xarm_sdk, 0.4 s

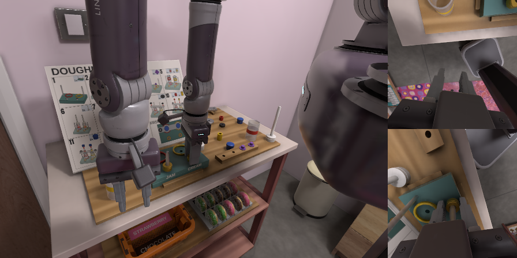R 389 -64 63, 1 1 -100, -79 61 0, 31. L 366 190 126, 0 0 -100, -65 -76 0, 33. Base. Camera 148 371 438, 42 -76 -49, -85 -52 7
right.set_servo_cartesian([389.4, -63.6, 63.4, -179.8, 0.5, -127.7])
right.set_gripper_position(284)
left.set_servo_cartesian([366.2, 190.1, 125.8, 179.9, 0.1, -40.9])
left.set_gripper_position(297)
base.move(0.0, 0.0, 0.0)

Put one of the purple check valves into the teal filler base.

right.set_servo_cartesian([390.2, -63.6, 63.7, -179.9, 0.5, -125.2])
right.set_gripper_position(377)
left.set_servo_cartesian([366.5, 190.0, 125.6, 180.0, 0.2, -40.9])
base.move(-0.1, 0.1, 0.0)
